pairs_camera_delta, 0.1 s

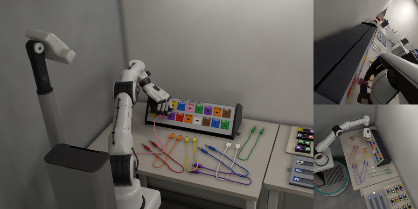R 22 63 2108, 1 93 37, 90 15 -41, 6, tips 27 45 157, 26 80 156, 9 64 89, -15 61 80, -31 59 72. Base. Camera 1178, -7 -87 -50

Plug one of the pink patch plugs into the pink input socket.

position x=+2 y=+1 z=+4 rotation rx=-0.1 ry=+0.0 rz=-0.1 grip=-6 thumb thumb_x=+4 thumb_y=+32 thumb_z=-19 index index_x=+5 index_y=-28 index_z=-19 middle middle_x=+0 middle_y=+0 middle_z=-1 ring ring_x=+0 ring_y=+0 ring_z=-1 little little_x=+1 little_y=+0 little_z=+0 | base forward=+0 left=+0 turn_left=+0.0
